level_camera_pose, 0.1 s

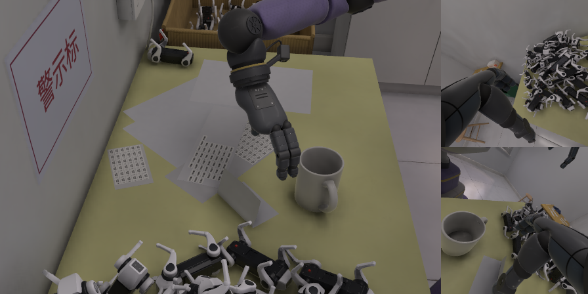R 95 574 681, 2 100 -3, 37 -4 -93, 83, tips 17 -19 100, 26 100 102, 7 100 102. L 287 375 339, 0 100 0, 77 0 64, 83, tips 17 11 104, 26 -92 107, 7 -92 107. Camera 716, 1 64 77, 100 -2 0
R524644420502600497537496407083t500500500i500500500m500500500 L572594335500600500577500564083t500500500i500500500m500500500

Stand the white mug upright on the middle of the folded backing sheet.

R528643421503600497550496414083t499500500
